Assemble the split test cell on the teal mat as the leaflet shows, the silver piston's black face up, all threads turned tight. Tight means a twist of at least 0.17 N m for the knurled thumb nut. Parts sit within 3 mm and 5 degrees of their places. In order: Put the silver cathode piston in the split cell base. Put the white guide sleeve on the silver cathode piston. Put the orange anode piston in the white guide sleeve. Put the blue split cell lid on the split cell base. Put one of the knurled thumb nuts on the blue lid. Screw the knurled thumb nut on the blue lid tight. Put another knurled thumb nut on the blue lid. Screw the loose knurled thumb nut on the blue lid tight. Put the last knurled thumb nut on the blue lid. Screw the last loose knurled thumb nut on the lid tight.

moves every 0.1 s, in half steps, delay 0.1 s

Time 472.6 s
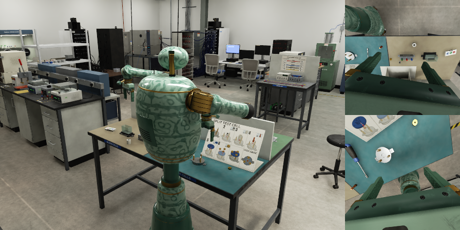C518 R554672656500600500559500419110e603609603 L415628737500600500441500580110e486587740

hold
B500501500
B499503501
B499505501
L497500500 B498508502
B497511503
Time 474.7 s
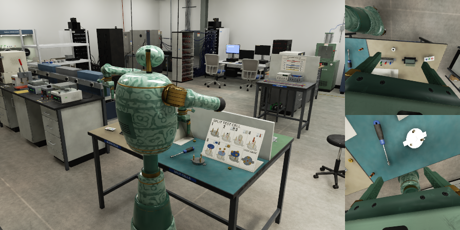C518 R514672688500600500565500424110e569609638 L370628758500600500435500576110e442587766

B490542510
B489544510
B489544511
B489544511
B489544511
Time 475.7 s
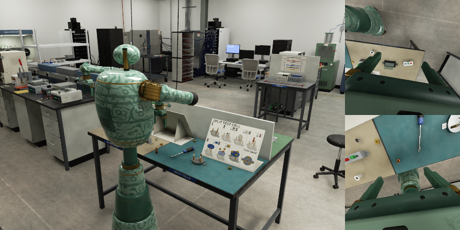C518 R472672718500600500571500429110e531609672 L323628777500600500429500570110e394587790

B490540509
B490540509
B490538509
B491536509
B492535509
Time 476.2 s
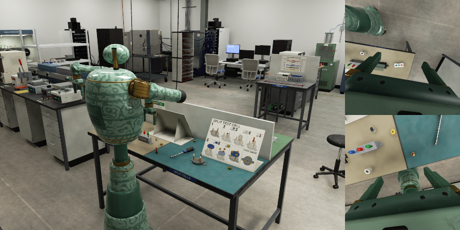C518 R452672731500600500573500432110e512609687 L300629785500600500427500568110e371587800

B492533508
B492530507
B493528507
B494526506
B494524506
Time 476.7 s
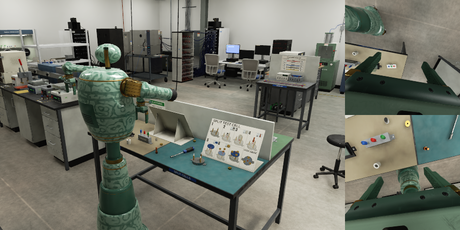C518 R435672740500600500575500434110e496609698 L283628790500600500425500566110e353587808

B495521505
B496519504
B496516504
B497513503
B498510503
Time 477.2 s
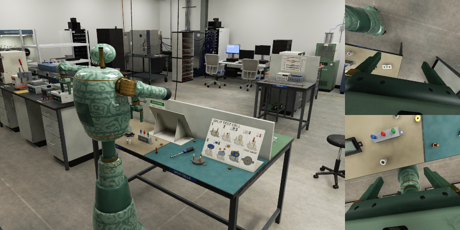C518 R425672746500600500576500435110e486609705 L272629793500600500424500565110e341587812

B498508502
B498505501
hold
hold
hold
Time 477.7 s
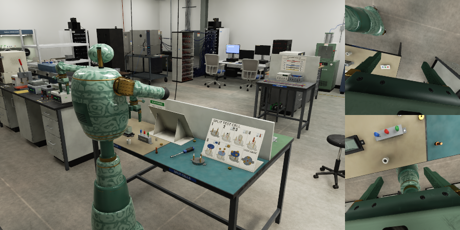C518 R422672747500600500576500435110e483609708 L268629794500600500423500564110e337587814

hold
hold
hold
hold
hold
hold
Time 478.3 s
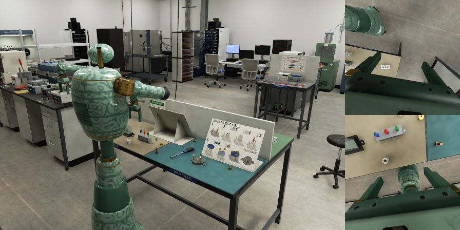C518 R422672747500600500576500435110e483609708 L269628794500600500423500564110e337587814

R500506500e501492504 L500506500e500502500
R500518500e502488511 L500518500e501510501
R500532500e502496514 L500532500e501522501
R500544500e501508513 L500544500e501532501
R500548500e499514511 L500548500e501536501
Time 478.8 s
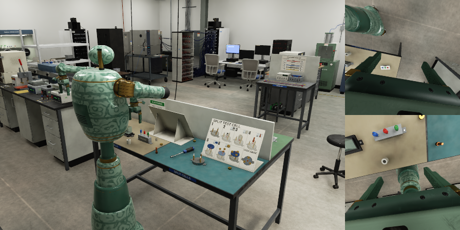C518 R423676747500600500576500435110e483608709 L269632794500600501423500564110e337589814

R501544499e499518511 L500544500e501536501
R499542499e501524510 L500542497e501538501
R499546499e499530508 L500546497e501540501
R500538500e501526507 L500538500e501534501
R501536499e501524507 L500536500e500534503
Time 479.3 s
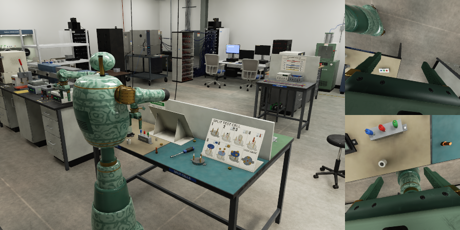C518 R422689747500600500576500435110e483614712 L269645794500600500423500564110e337599814

R500538500e501526507 L499538499e500536503
R500538500e499526508 L499536499e500534503
R499538499e499526508 L500538500e501534504
R499538499e499526508 L500540500e503534503
R500536500e499522508 L500536500e501530504
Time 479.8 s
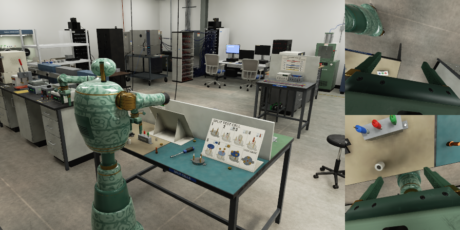C518 R423699747500600500576500435110e483620714 L269655794500600500423500564110e337608815

R501534499e501520510 L500532500e500530503
R500532497e501520510 L500532497e500530503
R500526500e501514510 L500526497e500524503
R500512500e499498508 L499514499e499510499
hold
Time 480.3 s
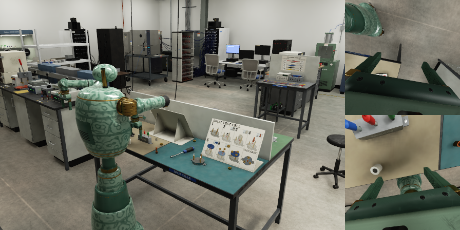C518 R423708747500600500576500435110e483626717 L269664794500600500423500564110e337616816

hold
hold
hold
R509484508500500500460
R520464517500500500460
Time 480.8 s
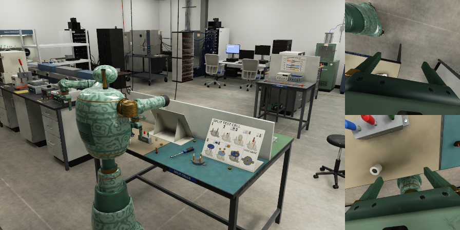C518 R423708747500600500576500435110e482625717 L269664794500600500423500564110e337616816

R532448528500500500460
R545442535500500500484
R558444548
R567456555
R571474563
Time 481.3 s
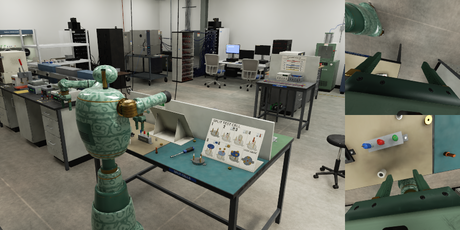C518 R432696755500600500576500436054e486616713 L269664794500600500423500564110e337616816

R575488564
R575500564
R577506566
R570524561
R565544555
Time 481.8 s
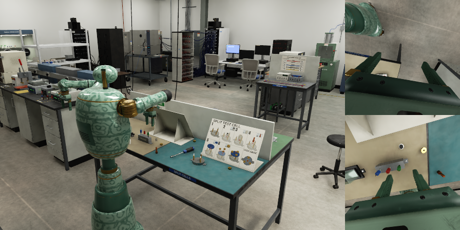C518 R452693772499600500577500436054e487614713 L269664794500600500423500564110e337616816

R546570537
R527588522
R509590508
R501582501
R499562499
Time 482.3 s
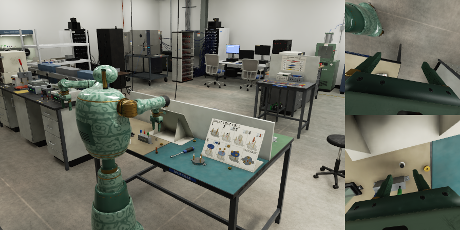C518 R462710781499600500576500435054e482627717 L269664794500600500423500564110e337616816

R499546499
R499524499
hold
R499500499
hold
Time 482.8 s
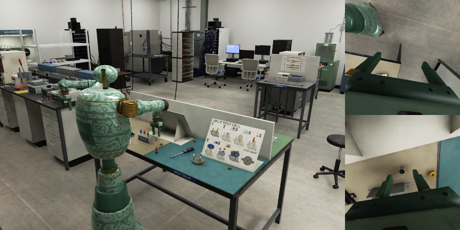C518 R462720781500600500576500435054e480634718 L269664794500600500423500564110e337616816

R499502499500500500482
R497516500
R496530498499500499500
R496534498
R496530498
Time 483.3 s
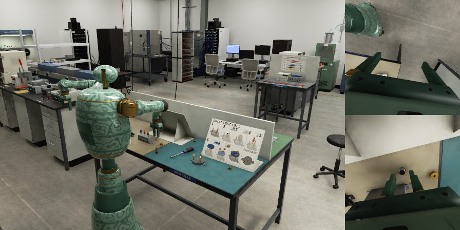C518 R462724781500600500576500435036e479636719 L269664794500600500423500564110e337616816

R499530499
R500526500
R500516500
hold
R500500497
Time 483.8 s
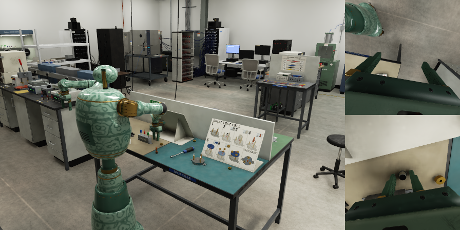C518 R461730781500600500576500435036e477641719 L269664794500600500423500564110e337616816

R500500497500500500473
hold
hold
hold
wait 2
R500474500
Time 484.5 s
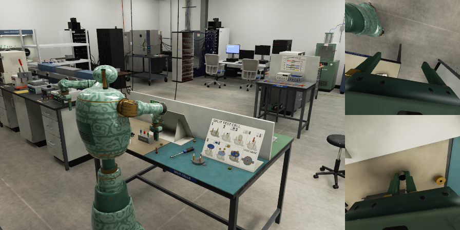C518 R461731781500600500576499435017e477641719 L269664794500600500423500564110e337616816

R500448500
R500420500
R500404497
R508396491500504500500
R518398478499508501500
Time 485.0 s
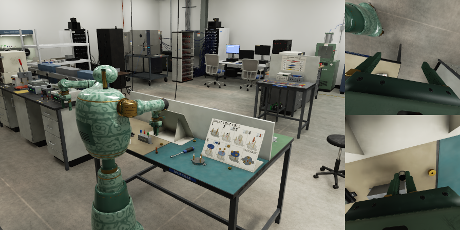C518 R461716781501600500576500436017e481630718 L269664794500600500423500564110e337616816

R540418454499514501500
R560446431499520501500e560462431
R570472417499526501500e563482417
R575488413499528501500
R576496411499528501500
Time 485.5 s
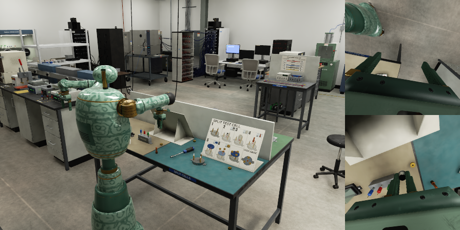C518 R472698768500600500567500426017e494618703 L269664794500600500423500564110e337616816

R576500411499526499500
R574500411499526499500
R575498413499526501500
R575498413499526501500
R575500413499528499500
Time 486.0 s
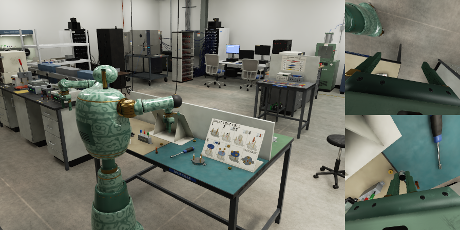C518 R492697745500600500547500412017e505616679 L269664794500600500423500564110e337616816

R573498414499528499500
R573498414500526500500
R575498413500526500500
R573498414499526499500
R573500414497526500500
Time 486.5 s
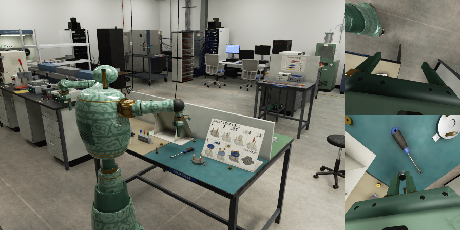C518 R512697723500600501524501403017e507616654 L269664794500600500423500564110e337616816

R573498414497526500500 L500500500
R575498413500528500500
R575498413499528499500
R573502414499526499500
R573510417499524499500
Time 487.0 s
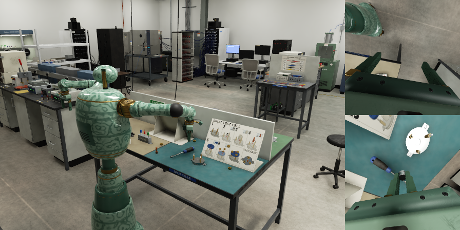C518 R531697700500600500500500400017e504619637 L269664794500600500423500564110e337616816

R563536426499522499500
R551564439499518499500
R531582465499510499500
R512586487
R501572499501502499500
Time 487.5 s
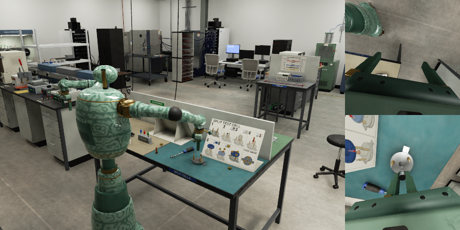C518 R546709683500600499483499402017e503623633 L269664793500600500423500564110e337616816

R499552501
R499526501
hold
hold
R499500501
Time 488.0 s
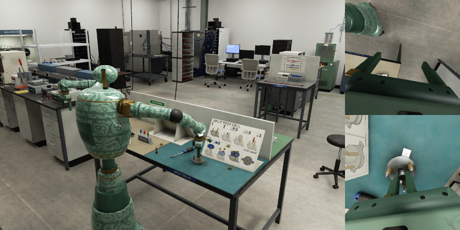C518 R546720682500600500482500402017e504627637 L269664794500600500423500564110e337616816

hold
R499504501
R498512504
R498516504
R498518504
R498516504
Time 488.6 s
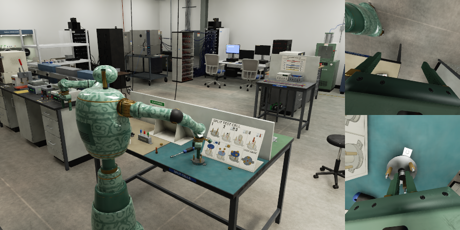C518 R546723683500600500482500402017e504628638 L269664794500600500423500564110e337616816

R500514503
R500512500
R499514499
R499510499
R500506500
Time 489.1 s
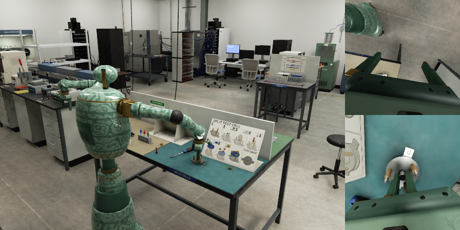C518 R546727684500600500482500402017e505630640 L269664794500600500423500564110e337616816

hold
hold
R499500501500500500510
R499500501500500500509
R500500500
